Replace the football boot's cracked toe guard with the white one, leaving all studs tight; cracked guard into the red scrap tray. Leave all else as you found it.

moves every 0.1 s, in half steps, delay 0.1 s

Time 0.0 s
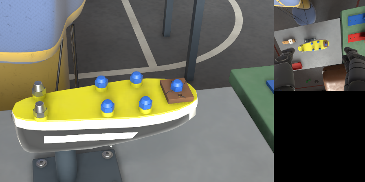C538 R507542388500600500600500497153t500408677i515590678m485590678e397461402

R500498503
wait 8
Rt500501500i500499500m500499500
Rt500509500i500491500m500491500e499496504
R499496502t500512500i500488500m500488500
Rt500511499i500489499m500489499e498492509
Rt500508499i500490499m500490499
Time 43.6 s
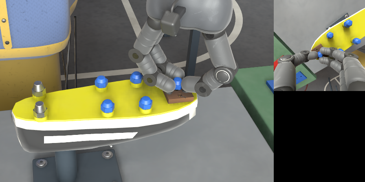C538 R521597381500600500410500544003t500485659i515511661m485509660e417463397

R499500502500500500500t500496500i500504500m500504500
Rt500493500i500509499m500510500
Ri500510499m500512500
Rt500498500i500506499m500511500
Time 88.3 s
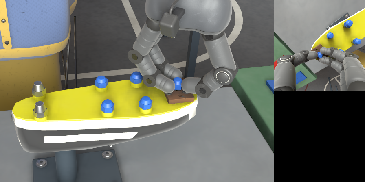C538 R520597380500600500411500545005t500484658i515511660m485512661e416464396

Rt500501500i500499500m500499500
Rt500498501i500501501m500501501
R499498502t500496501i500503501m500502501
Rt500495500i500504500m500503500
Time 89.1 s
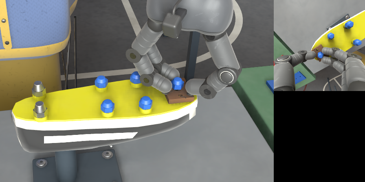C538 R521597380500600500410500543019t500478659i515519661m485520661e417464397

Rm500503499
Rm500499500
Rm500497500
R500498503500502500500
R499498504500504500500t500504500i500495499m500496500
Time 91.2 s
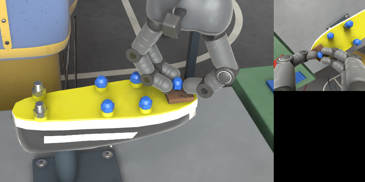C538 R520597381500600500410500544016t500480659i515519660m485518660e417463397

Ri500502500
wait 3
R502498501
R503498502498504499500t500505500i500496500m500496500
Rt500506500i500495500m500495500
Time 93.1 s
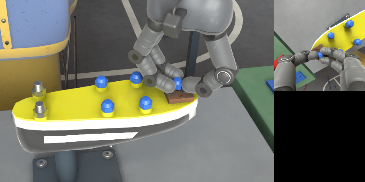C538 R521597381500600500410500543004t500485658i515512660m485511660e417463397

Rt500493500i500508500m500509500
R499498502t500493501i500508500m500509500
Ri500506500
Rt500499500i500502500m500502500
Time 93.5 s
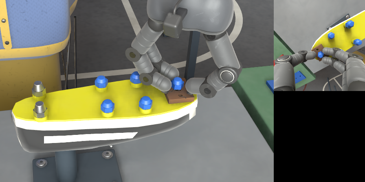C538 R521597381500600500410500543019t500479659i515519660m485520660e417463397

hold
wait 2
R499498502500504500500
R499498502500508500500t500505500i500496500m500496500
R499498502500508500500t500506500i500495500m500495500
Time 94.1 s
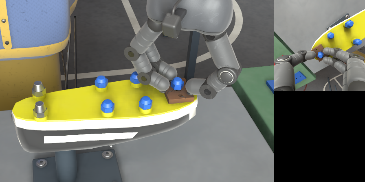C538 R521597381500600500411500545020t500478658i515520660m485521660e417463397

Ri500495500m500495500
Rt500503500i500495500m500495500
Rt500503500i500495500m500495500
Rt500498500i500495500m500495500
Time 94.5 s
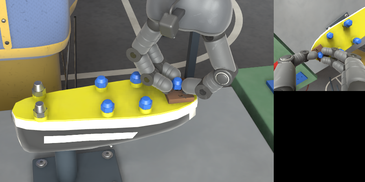C538 R521597380500600500412500547008t500484659i515514660m485515660e417464396

Ri500495500m500495500
Ri500498500m500494499
R500498503500498500500t500501500m500497499
R502498501500496500500t500503499i500499499
R502498501500494500500t500504498i500498498m500498498
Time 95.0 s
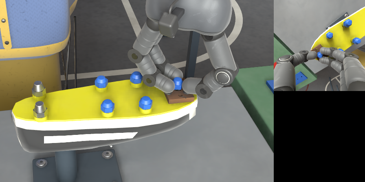C538 R520597381500600500411500547006t500482659i515511660m485511661e417464396

R502498501500494500500
Rt500500499i500499500m500499500
Rt500498501i500501501m500501501
Rt500496501i500502501m500502501
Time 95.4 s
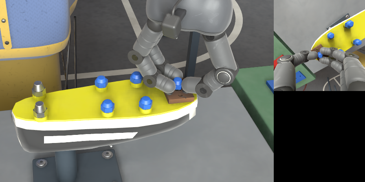C538 R521597381500600500410500543006t500483658i515511660m485512661e417463397

Rt500495501i500504500m500503500
Rt500495500i500505500m500504500
Rt500496500i500510499m500510499
Rt500499500i500507500m500510499
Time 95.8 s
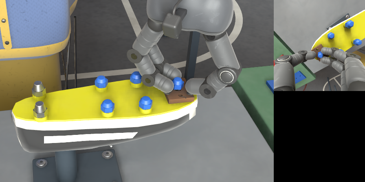C538 R521597381500600500410500543014t500478659i515515660m485515661e417463397

Ri500504500m500506499
Rm500501500
Rm500498500
hold
R498498503498504499500
R498498503498506499500t500504500i500496500m500496500
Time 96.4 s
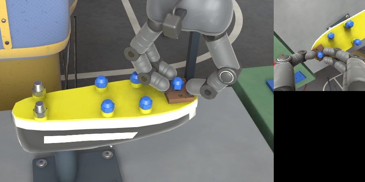C538 R521597381500600500410500543021t500478659i515521660m485521660e417463397

R498498503500506500500t500505500i500495500m500495500
Ri500495500m500495500
Rt500503500i500495500m500495500
Rt500503500i500495500m500495500
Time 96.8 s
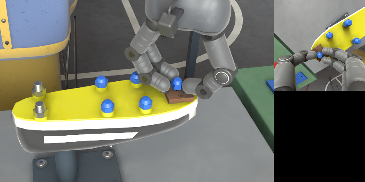C538 R520597381500600500412500547011t500482659i515516660m485516660e416464396

Rt500498500i500495500m500495500
Ri500495500m500495500
Ri500495500m500495500
R502498501500498500500t500501499i500500499m500499499
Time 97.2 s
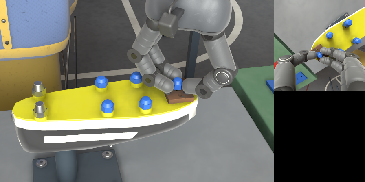C538 R520597381500600500412500547007t500482659i515511660m485511660e416464396

R502498501500496500500t500504499i500499499m500499499
R502498501500494500500t500506498i500498498m500498498
Rt500505498i500497498m500497498
R500498503500496500500t500502499i500500499m500500499
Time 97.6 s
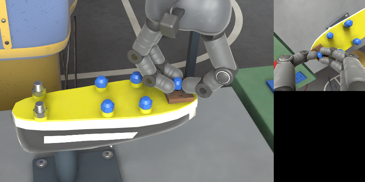C538 R520597381500600500410500544004t500484658i515511660m485511660e416463396

Rt500497500i500506500m500506500
Rt500494501i500509500m500509500
Ri500509500m500509500
hold
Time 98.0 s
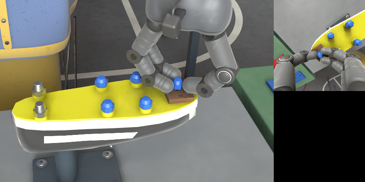C538 R521597381500600500410500543014t500480658i515517660m485517660e416463396

hold
hold
hold
hold
R500498500500506500500
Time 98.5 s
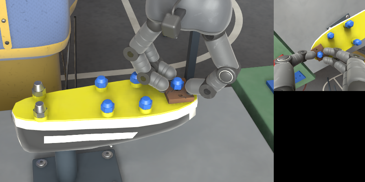C538 R520597381500600500410500543020t500478659i515521660m485521660e416463396

R500496500500510500500t500505500i500496500m500496500
R500496500t500506500i500495500m500495500
Rm500495500
R500498503499502502500t500504500i500495500m500495500
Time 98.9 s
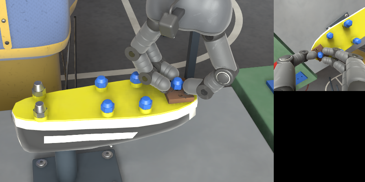C538 R521597380500600500412500547012t500483659i515517660m485517660e416464396

Rt500503500i500495500m500495500
Rt500498499i500495500m500495500
Rt500497499i500495500m500500499
Ri500495500m500501500
R499498502498496499500i500495500
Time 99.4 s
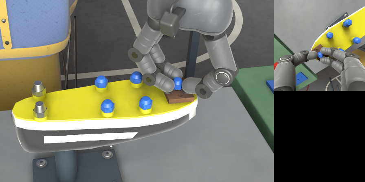C538 R520597381499600500412500548008t500482658i515511660m485513660e417464396

R499498502500494500500t500502499i500500499m500498499
R500498503500494500500t500505499i500499498m500496499
R502498501500494500500t500505498i500499498m500496498
Rt500501499i500501499m500499499
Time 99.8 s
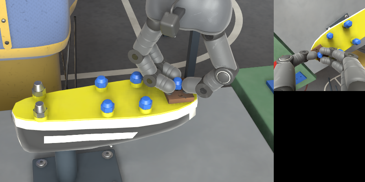C538 R520597381500600500410500544005t500484658i515510660m485513660e417463397

Rt500496500i500506500m500504500
Rt500494501i500510500m500507500
Rt500494501i500510500m500507500
Ri500506501m500506501
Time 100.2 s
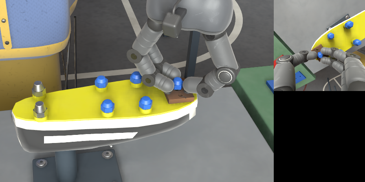C538 R521597380500600500410500543012t500481658i515515659m485516660e417463397

Rm500503500
Rm500501500
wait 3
R500500503500502500500
R499500504500506500500t500505500i500495500m500496500
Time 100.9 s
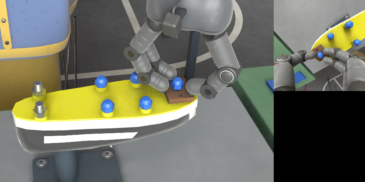C538 R521597380500600500410500543021t500477658i515521660m485521660e417463397

Rm500495500
R500498503t500505500i500495499
Rt500503500i500494499m500495500
Rt500503500i500495500m500495500
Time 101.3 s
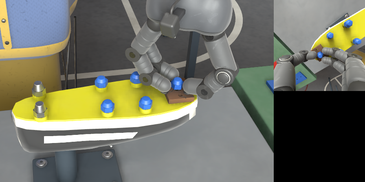C538 R521597381500600500411500546011t500483658i515516660m485516660e417464396

Rt500503500i500495500m500495500
Rt500499500i500495500m500495500
Ri500501500m500495500
Rm500495500
R500498503500498500500t500502499i500498499m500499499
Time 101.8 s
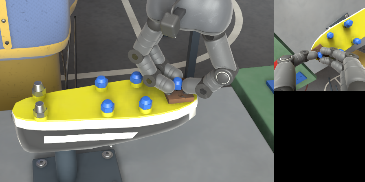C538 R520597381500600500411500546006t500483659i515511660m485511661e417464396

R502498501500496500500t500504498i500496498m500498498
R500498500500496500500t500505498i500495498
Rt500502499i500499499m500501499
R499498502500498500500t500497500i500505500m500506499
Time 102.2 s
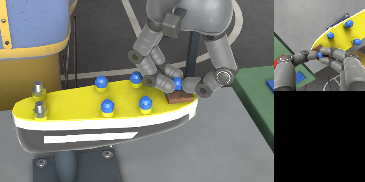C538 R521597381500600500410500543004t500485658i515511660m485511660e417464396

Rt500494501i500509501m500509500
Rt500494500i500509500m500509500
Rt500496500i500506500
R500498503t500498500m500502500
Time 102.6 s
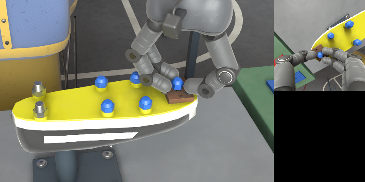C538 R521597381500600500410500543016t500480658i515518660m485519660e417464397

hold
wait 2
R500498503500504500500
R500496503500506500500t500505500i500496500m500496500
R500496503498506499500t500506500i500495500m500495500
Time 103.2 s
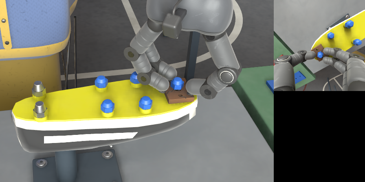C538 R521597381500600500410500544021t500478658i515521660m485521660e417464396

Ri500495500
R499498502t500504500i500495500m500495500
Rt500503500i500495500m500495500
Rt500499500i500495500m500495500
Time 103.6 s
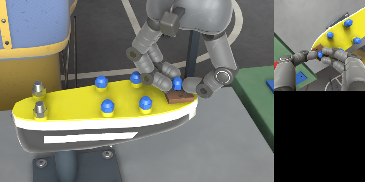C538 R521597381500600500411500546010t500484659i515515660m485516660e417464396

Rt500497500i500495500m500495500
Ri500500499m500495500
R500498503500498500500t500499500i500501500m500495500
R502498501500496500500t500503499i500498499m500499499
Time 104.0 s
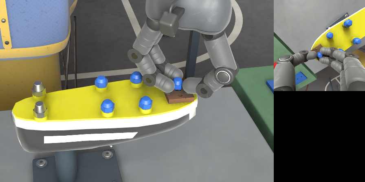C538 R520597381500600500411500546007t500482659i515512660m485510661e416464396

R502498501500496500500t500505498i500496499m500498498
R502498501500496500500t500505498i500496498
Rt500501499i500499499m500501499
Rt500497500i500505500m500506500
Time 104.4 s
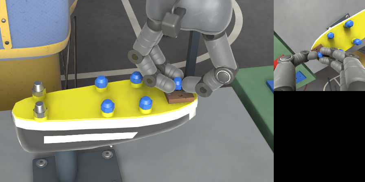C538 R521597381500600500410500543004t500485658i515511660m485511660e417464396

Rt500494501i500509500m500509500
Rt500494501i500509500m500509500
hold
Ri500502500
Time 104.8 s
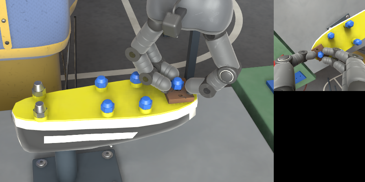C538 R521597381500600500410500543019t500479659i515520660m485520660e417464396

hold
hold
Rm500499500
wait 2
R499498502500502500500
R499498502500506500500t500504500i500496500m500496500
Rt500505500i500495500m500495500
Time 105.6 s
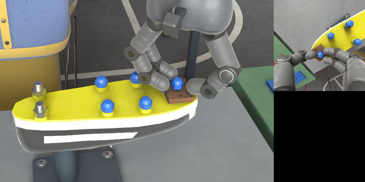C538 R521597381500600500410500544020t500478659i515521660m485520660e416464396

R499498502500502500500t500505500i500495500m500495500
Rt500504500i500495500m500495500
Rt500503500i500495500m500495500
Rt500503500i500495500m500495500
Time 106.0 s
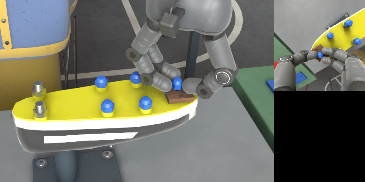C538 R520597380500600500411500546010t500483659i515515660m485515660e416464396

Rt500498500i500495500m500495500
Ri500495500m500494499
R500500503500498500500t500501499i500500499m500499499
Rt500505498i500499499m500498498e503498505
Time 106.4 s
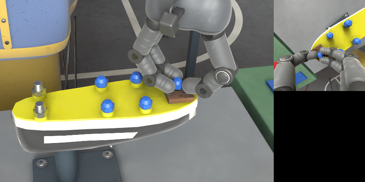C538 R520597381500600500411500546006t500482659i515510660m485511661e416464396

R502498501500496500500t500506497i500498498m500497497
R500498503500496500500t500504498m500497498
Rt500500499i500499500m500499500
R499498502500498500500t500498501i500501501m500501501
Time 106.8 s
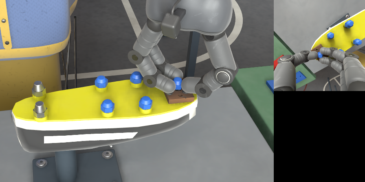C538 R521597381500600500410500544004t500485658i515510660m485511660e417463397

Rt500496500i500502500m500503500
Rt500495500i500504500m500504500
Rt500495500i500505500m500505500
Rt500496500i500509500m500509500
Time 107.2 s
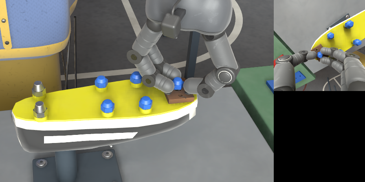C538 R520597381500600500410500543011t500480658i515513660m485514660e417463397

Rt500499500i500507500m500507500
Rm500504500
hold
hold
R500496503500504500500
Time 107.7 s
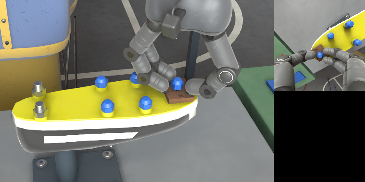C538 R520597381500600500410500543021t500478659i515521660m485521660e417463397

R500496503500506500500t500505500i500496500m500496500
Rt500506500i500495500m500495500
R499498502500502500500i500495500m500495500
Rt500504500i500495500m500495500
